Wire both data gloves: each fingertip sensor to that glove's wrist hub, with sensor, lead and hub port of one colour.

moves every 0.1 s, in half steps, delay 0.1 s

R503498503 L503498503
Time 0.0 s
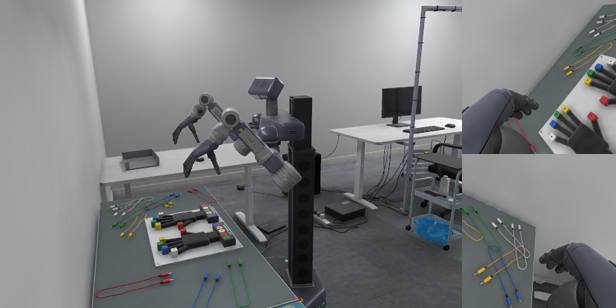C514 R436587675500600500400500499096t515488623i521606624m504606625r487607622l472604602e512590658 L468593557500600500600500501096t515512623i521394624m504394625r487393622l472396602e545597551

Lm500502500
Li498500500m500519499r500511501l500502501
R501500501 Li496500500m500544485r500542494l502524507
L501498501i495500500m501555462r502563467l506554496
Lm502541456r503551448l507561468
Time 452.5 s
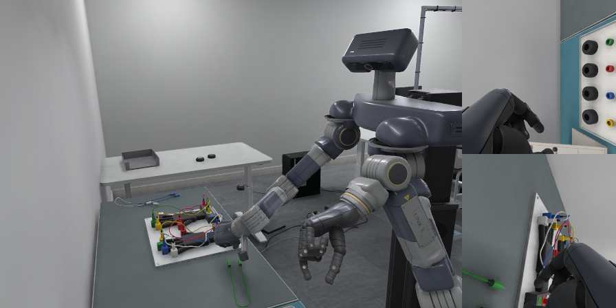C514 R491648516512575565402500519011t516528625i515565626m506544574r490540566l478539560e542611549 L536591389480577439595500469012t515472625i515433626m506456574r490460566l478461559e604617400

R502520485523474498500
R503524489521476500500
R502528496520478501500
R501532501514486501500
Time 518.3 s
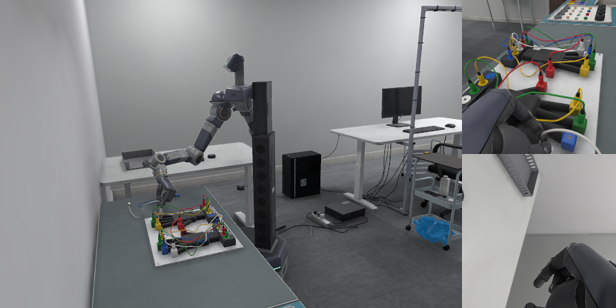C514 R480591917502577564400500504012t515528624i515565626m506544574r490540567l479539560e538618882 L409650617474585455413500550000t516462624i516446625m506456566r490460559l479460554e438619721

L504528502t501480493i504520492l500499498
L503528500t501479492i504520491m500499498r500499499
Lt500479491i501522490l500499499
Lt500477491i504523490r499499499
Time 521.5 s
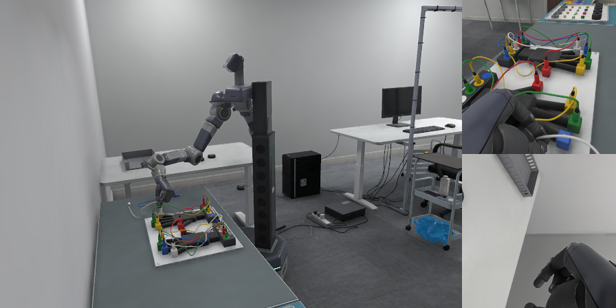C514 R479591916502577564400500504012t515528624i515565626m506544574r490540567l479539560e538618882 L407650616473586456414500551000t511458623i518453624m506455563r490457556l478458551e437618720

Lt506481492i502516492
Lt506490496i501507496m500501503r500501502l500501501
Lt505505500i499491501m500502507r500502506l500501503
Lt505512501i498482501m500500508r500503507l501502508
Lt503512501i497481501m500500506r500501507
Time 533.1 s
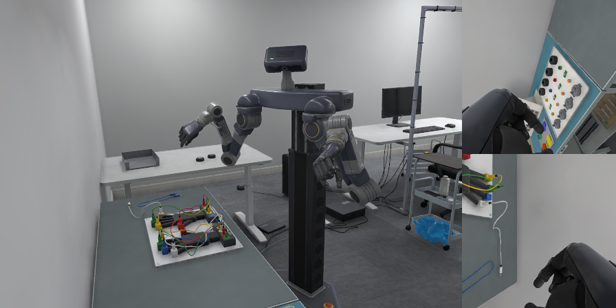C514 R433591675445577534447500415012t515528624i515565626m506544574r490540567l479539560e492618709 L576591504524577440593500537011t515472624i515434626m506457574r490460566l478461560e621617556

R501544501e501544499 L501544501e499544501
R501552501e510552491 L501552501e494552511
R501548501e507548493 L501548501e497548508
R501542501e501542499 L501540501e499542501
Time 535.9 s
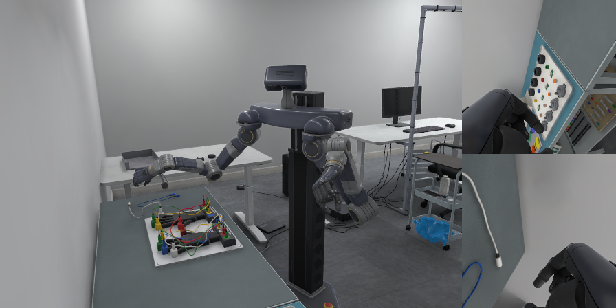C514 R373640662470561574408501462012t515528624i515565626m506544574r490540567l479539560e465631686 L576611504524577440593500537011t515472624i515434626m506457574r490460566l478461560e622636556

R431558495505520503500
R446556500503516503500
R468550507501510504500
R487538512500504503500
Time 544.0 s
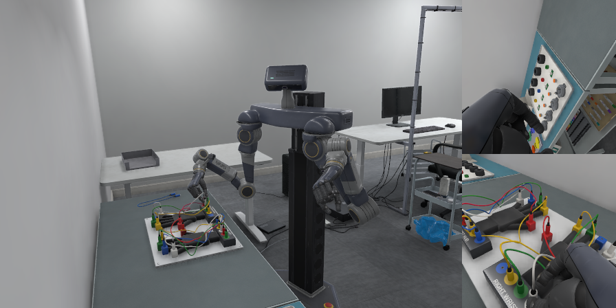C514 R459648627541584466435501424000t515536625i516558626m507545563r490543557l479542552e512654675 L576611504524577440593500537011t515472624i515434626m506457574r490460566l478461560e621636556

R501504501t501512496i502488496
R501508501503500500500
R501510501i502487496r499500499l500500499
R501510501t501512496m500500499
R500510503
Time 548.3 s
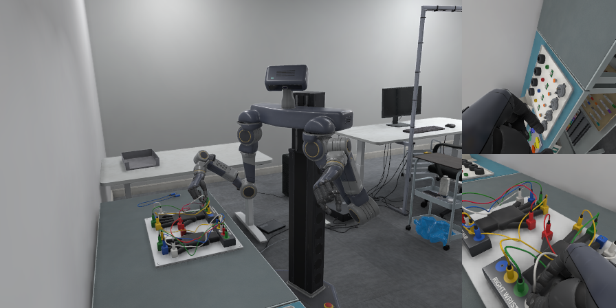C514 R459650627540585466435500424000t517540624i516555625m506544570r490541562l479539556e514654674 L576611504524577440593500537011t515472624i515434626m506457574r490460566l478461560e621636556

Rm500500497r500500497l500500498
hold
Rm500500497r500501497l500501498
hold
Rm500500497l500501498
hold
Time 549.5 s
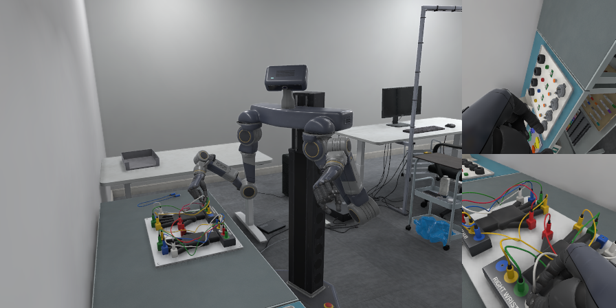C514 R459650626540585466435500424000t517539624i516555625m506545563r490542556l478542551e514654674 L576611504524577440593500537011t515472624i515434626m506457574r490460566l478461560e621636556

hold
hold
hold
hold
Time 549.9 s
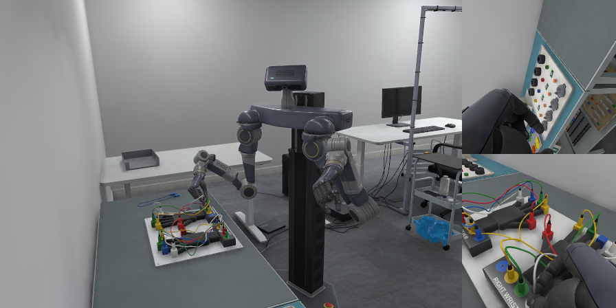C514 R460650626540585466435500424000t516539624i516555625m506545563r490542556l478542551e514654674 L576611504524577440593500537011t515472624i515434626m506457574r490460566l478461560e622636556

R500494503
hold
hold
Rr500501499
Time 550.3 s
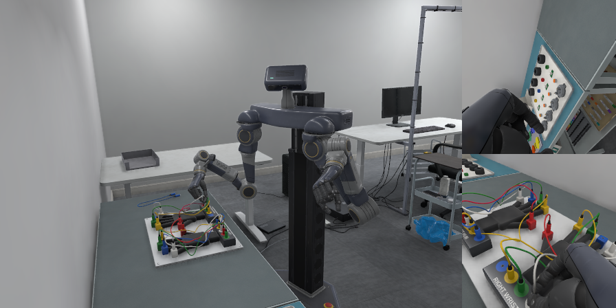C514 R460650626541585466435500424000t515540624i516555625m506545563r490542556l478542551e514654674 L576611504524577440593500537011t515472624i515434626m506457574r490460566l478461560e622636556

Rt501514494i502487494m500500502r500500501l500499501
R499496501t500500499i500500499m500499503r500499504l500499503
Rt500490500i499509500m500499510r500499506l501497506
R500496503t500489501i499511501m500499505r500499505l501498507
Rt500489501m500500503
Ri499504500m500500502r500500502
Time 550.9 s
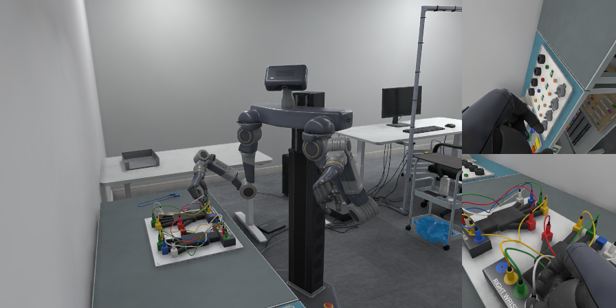C514 R459649626540585466435500424006t515532624i516562625m507544570r490541562l479539557e513654674 L576611504524577440593500537011t515472624i515434626m506457574r490460566l478461560e621636556

Rt500499500r500500502
R500498503i500499500r500500502
R495486507t500502500m500500502r500500502
R488474513
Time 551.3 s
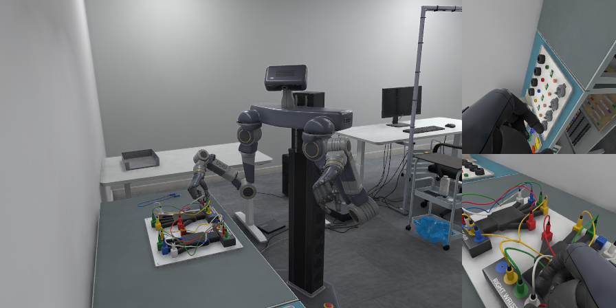C514 R459649627540585466435500424013t515527625i515566625m507544572r490541564l478539559e513654674 L576611504524577440593500537011t515472624i515434626m506457574r490460566l478461560e621636556

R479462524503506503500r500499501
R471456534505512506500
R468464542511518512500
R468476548515524516500
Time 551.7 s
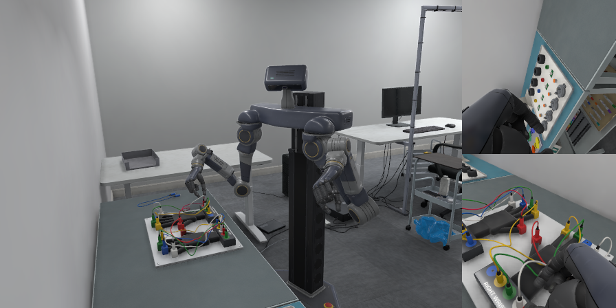C514 R454642631537587466432500427011t515528625i515565625m507544574r490540566l479539559e504653679 L576611504524577440593500537011t515472624i515434626m506457574r490460566l478461560e621636556

R470486548517528517500e493496517
R473492545518528514500
R477496537515524511500
R481498530514518509500
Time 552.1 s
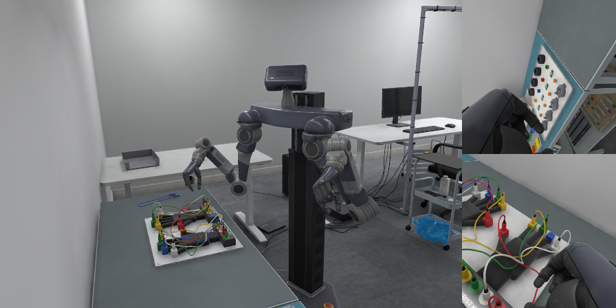C514 R447638642520594472419500442011t515528625i515565625m507544574r490540566l479539559e502652682 L576611504524577440593500537011t515472624i515434626m506457574r490460566l478461560e621636556

R491498516508510506500
hold
R501500501
hold
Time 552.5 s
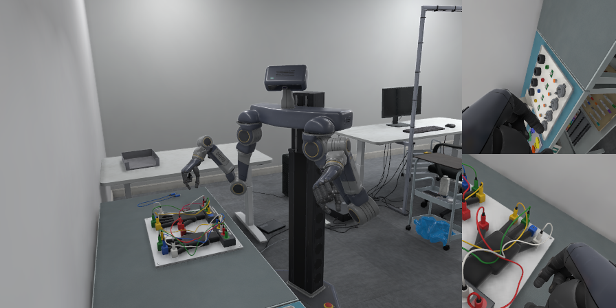C514 R444638645514596476414500449011t515528625i515565625m507544574r490540566l479539559e502652682 L576611504524577440593500537011t515472624i515434626m506457574r490460566l478461560e621636556

B500501500
B503509500
B509522500
B514536500
B517545500
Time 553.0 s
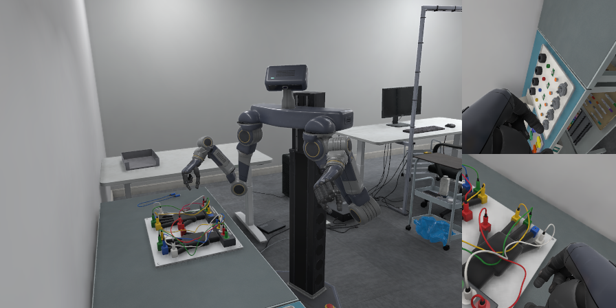C514 R445639643514596475414500449011t515528625i515565625m507544574r490540566l479539559e503652678 L577610501524576440593500537011t515472624i515434626m506457574r490460566l478461560e623636552

B517547500
B515541500
B511528500
B505513500
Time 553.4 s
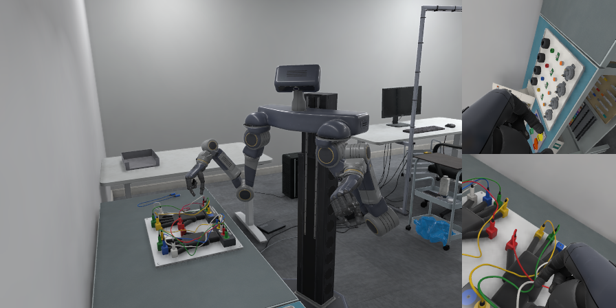C514 R453638620514596477414500449011t515528625i515565625m507544574r490540566l479539559e510652658 L585612479523577441593500537011t515472624i515434626m506457574r490460566l478461560e630636532

hold
hold
hold
hold
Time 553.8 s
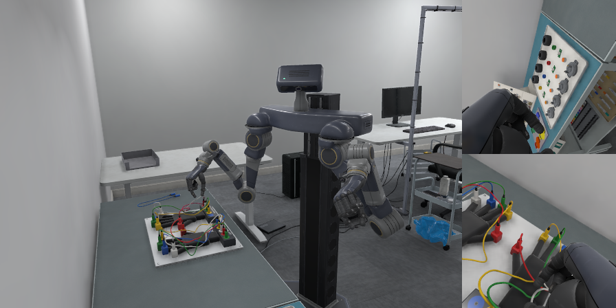C514 R453638619514596476414500449011t515528625i515565625m507544574r490540566l479539559e511652655 L585610477524576440593500537011t515472624i515434626m506457574r490460566l478461560e631636528

hold
hold
hold
hold
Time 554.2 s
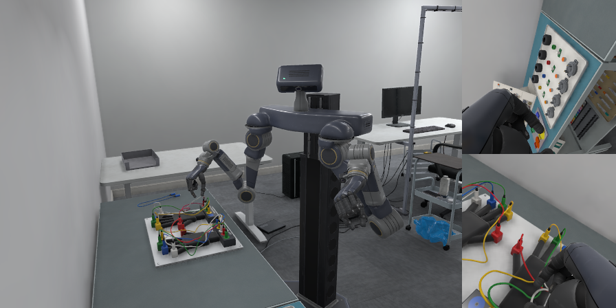C514 R454638618514596476414500449011t515528625i515565625m507544574r490540566l479539559e511652655 L586611476524577440593500537011t515472624i515434626m506457574r490460566l478461560e631636529

R495500510504506502500
R491502516510514505500
R486502526515520508500
R480502534518524508500
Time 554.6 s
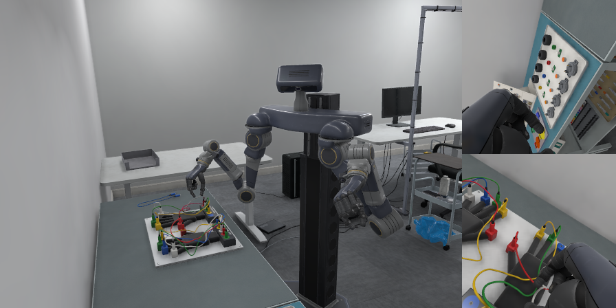C514 R452639620511597479411500454011t515528625i515565625m507544574r490540566l479539559e511652655 L586611477524577440593500537011t515472624i515434626m506457574r490460566l478461560e631636529

R477504540521526508500
R474504542524528508500
R474504542524530508500
R471504542524528506500
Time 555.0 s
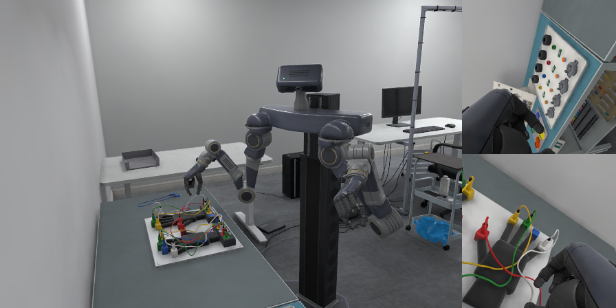C514 R448639627503600491405500469011t515528625i515565625m507544574r490540566l479539559e511651655 L586611477524577440593500537011t515472624i515434626m506457574r490460566l478461560e631636529

R471506542524528503500
R469506544524528503500
R468506545524528503500
R469506546525530501500
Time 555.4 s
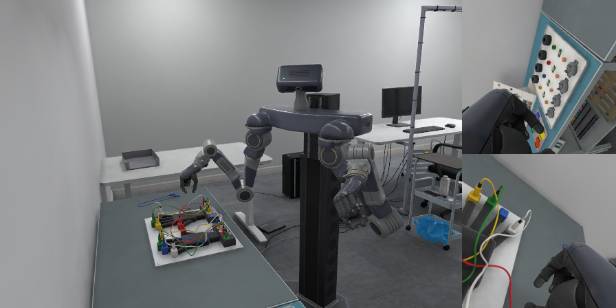C514 R440641639500599511400501494011t515528625i515565625m507544574r490540566l479539559e507650656 L586611477524577440593500537011t515472624i515434626m506457574r490460566l478461560e631636529

R469506546526530499500e472486517
R466506546524528497500e468484518
R465508548524528497500e467484514
R466508546523528496500
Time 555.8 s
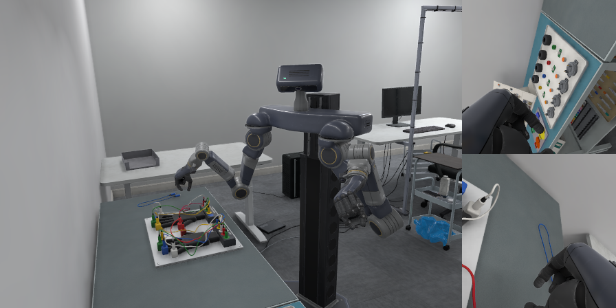C514 R432642649506595529401501516011t515528625i515565625m507544574r490540566l479539559e501648659 L586611477524577440593500537011t515472624i515434626m506457574r490460566l478461560e631636529

R466508546522528494500
R466508546523528493500
R465510548525528491500
R465510548523528490500
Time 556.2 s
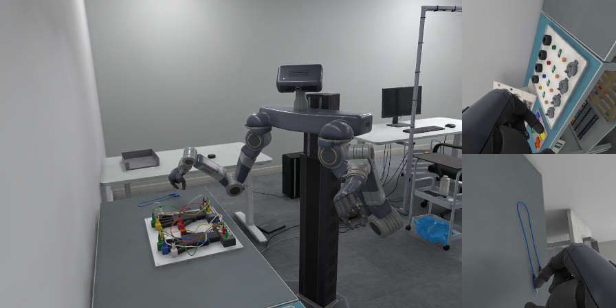C514 R425644660518588543407501538011t515528625i515565625m507544574r490540566l479539559e493643661 L586611477524577440593500537011t515472624i515434626m506457574r490460566l478461560e631636529

R468510548520528490500
R468512548519528488500
R468514548521528487500
R468516548519528485500
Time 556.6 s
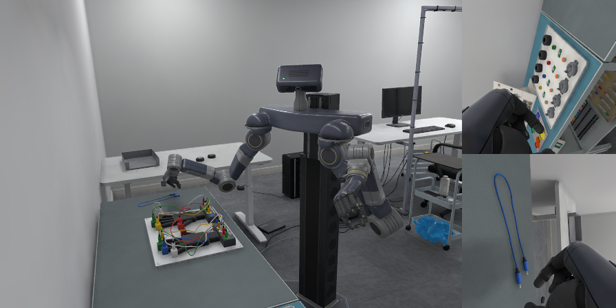C514 R418646671536578551418501557011t515528625i515565625m507544574r490540566l479539559e484637662 L586611477524577440593500537011t515472624i515434626m506457574r490460566l478461560e631636529

R469520549518528484500
R470522548516528485500
R475528547515526484500
R484534542514522485500
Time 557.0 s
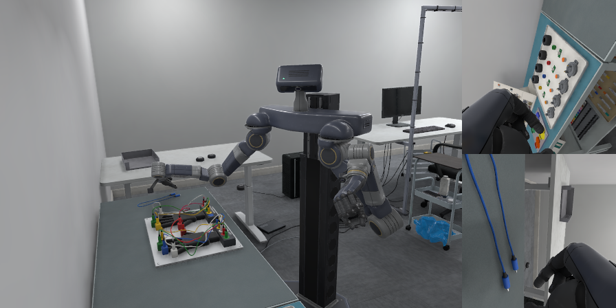C514 R411650682557565551433500574011t515528625i515565625m507544574r490540566l479539559e473629660 L586611477524577440593500537011t515472624i515434626m506457574r490460566l478461560e631636529

R497538532508516491500
R506538522504508496500
R507524510501502499500
R504508502500500500500
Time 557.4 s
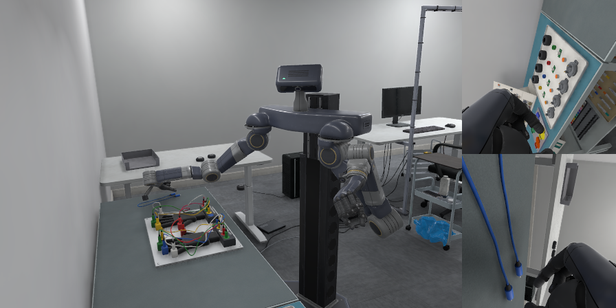C514 R410658689568556547443500582011t515528625i515565625m507544574r490540566l479539559e467622656 L585611477524577440593500537011t515472624i515434626m506457574r490460566l478461560e631636529

R503500500
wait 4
R503500500
hold
hold
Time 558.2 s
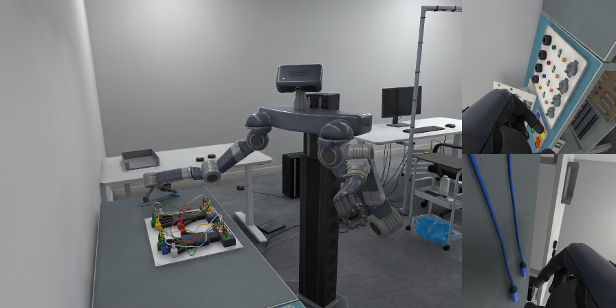C514 R410659689568556547443500582011t515528625i515565625m507544574r490540566l479539559e467623656 L586611477524577440593500537011t515472624i515434626m506457574r490460566l478461560e631636529

hold
R507510505501502501500t500504499i500497499
R512520508503504503500t500511497i501490497m500500498r500501498l500501499
R514524509504504502500t500505499i500496499m499500500r500501500l501500500
R509524508t501510497i502491497m500500498r500500498l501500499
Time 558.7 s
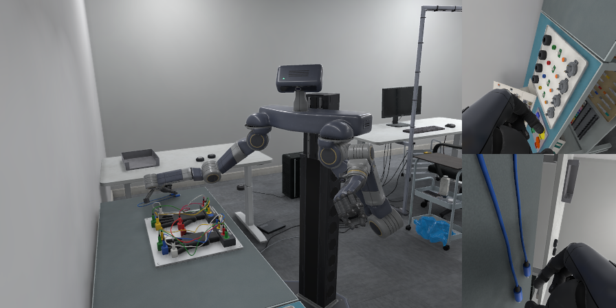C514 R411661690568556547444499583005t515532624i516561624m507544573r490540565l478539559e468624656 L586611477524577440593500537011t515472624i515434626m506457574r490460566l478461560e631636529

R505522503501502501500t500494502i499505502m500500502r500500501l500500501
R504518502l500500501
R501514501t500491502
R501510501
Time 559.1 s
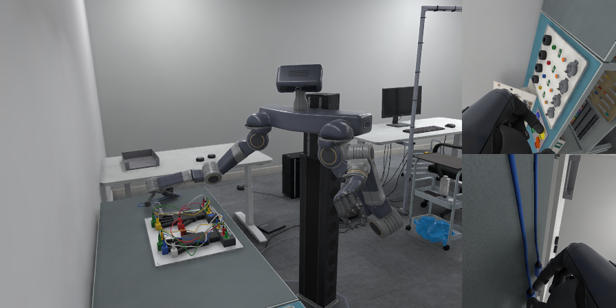C514 R413666690569556546446497584005t515533624i516561625m507544574r490541565l479539559e468624655 L586611477524577440593500537011t515472624i515434626m506457574r490460566l478461560e631636529

hold
R503506500i500501500
Rt502498501i500501500
Rt503498501
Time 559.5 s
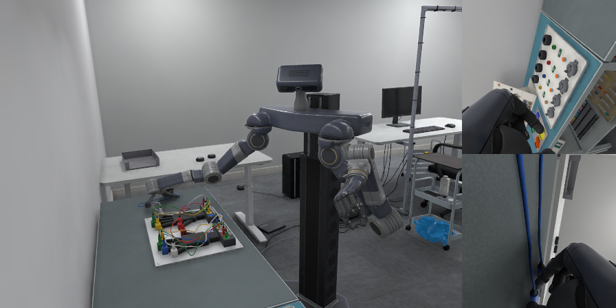C514 R412667690569556547446497584007t513531624i515563625m506544575r490541566l479539560e468624654 L586611477524577440593500537011t515472624i515434626m506457574r490460566l478461560e631636529

Rt502502501i500497501
R504508502t502504500i501496500
R506510500t502505500i501495500
R507512502t502506500i501492500
